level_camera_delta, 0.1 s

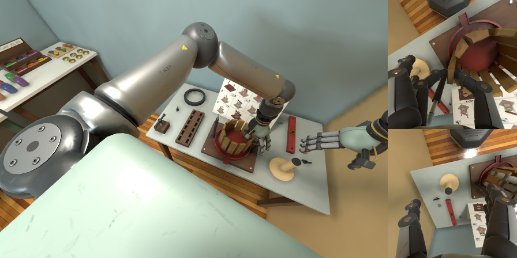R 464 428 163, -1 100 0, -85 0 52, 126, tips 0 -75 145, 23 74 147, 0 74 147, -23 74 147. L 293 587 304, 6 100 -8, -57 10 81, 5, tips 0 10 144, 23 -78 145, 0 -13 145, -23 -78 145. Base. Camera 798, 0 85 53, 100 0 0

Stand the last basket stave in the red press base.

R500500500500500500500i500500500m500500500r500500500 L498503502500501500495t500478487i500499500m500535479r500500500 B500500500
